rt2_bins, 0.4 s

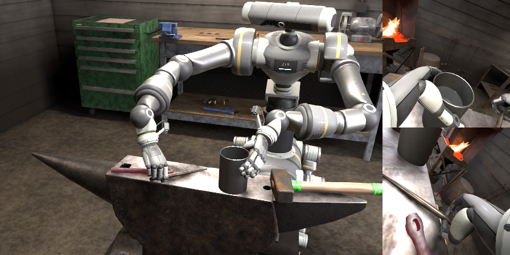R 842 -326 831, 0 0 -100, 73 69 0, 1, tips 15 28 90, 16 47 92, 5 37 55, -8 34 50, -18 33 44. L 796 -106 910, 37 -78 -50, -91 -42 0, 81, tips 13 18 99, 17 -96 100, 3 -97 101, -11 -97 98, -24 -94 81. Camera 1707 5 1421, -88 -24 -41, -27 96 1

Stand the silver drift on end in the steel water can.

0 139 132 192 118 116 135 255 128 128 128 128 127 127 128 128 127 128 129 127 128 129 128 128 128 128 128 128 128 0 128 134 125 128 127 129 128 139 130 128 139 130 128 136 132
